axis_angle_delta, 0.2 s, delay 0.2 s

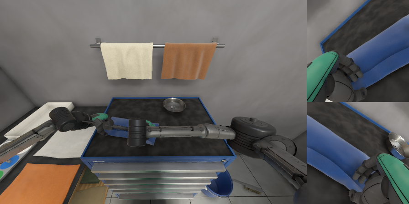R 384 57 147, 2 9 -100, 98 -19 1, 21, tips 15 29 124, 21 64 125, 4 64 125, -13 65 122, -28 66 109. L 421 229 147, -1 -9 -100, -98 20 -1, 21, tips 15 -29 124, 21 -65 125, 4 -65 125, -13 -65 122, -28 -66 109. Base. Head 0 36. Camera 100 0 578, 79 0 -61, 0 -100 0

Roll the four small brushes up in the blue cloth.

right position: -0.2 0.1 1.7; gripper: 2.1; thumb: 0.0 0.0 0.0; index: 0.0 0.1 0.0; middle: 0.0 0.0 0.0; ring: 0.0 0.0 0.0; little: 0.0 0.0 0.0
left position: -0.4 0.0 1.7; rotation: -0.44 0.89 -0.07 0.1; gripper: 2.1; thumb: 0.0 0.0 0.0; index: 0.0 0.0 0.0; middle: 0.0 0.0 0.0; ring: 0.0 0.0 0.0; little: 0.0 0.0 0.0
base: 0.0 0.0 0.0
head: -0.1 0.0
